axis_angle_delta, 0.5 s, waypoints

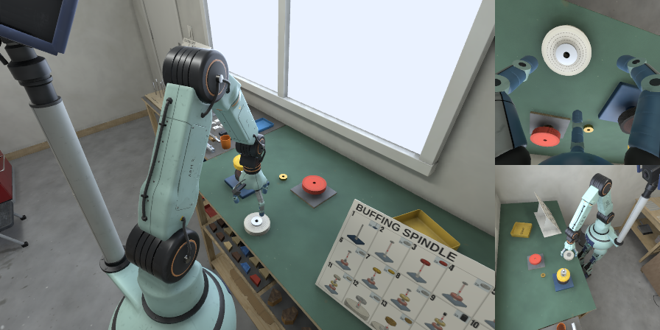R 386 75 106, 0 0 -100, 47 88 0, 115, tips 0 -65 146, 57 32 147, -57 33 147. Base. Camera -147 -400 824, 58 54 -61, 64 -76 -6

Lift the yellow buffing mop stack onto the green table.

position: 10.1 11.9 13.0; rotation: -0.01 0.02 -1.00 14.4; gripper: 11.6; index: 0.0 0.0 0.0; middle: 0.0 0.0 0.0
base: 0.0 0.0 0.0
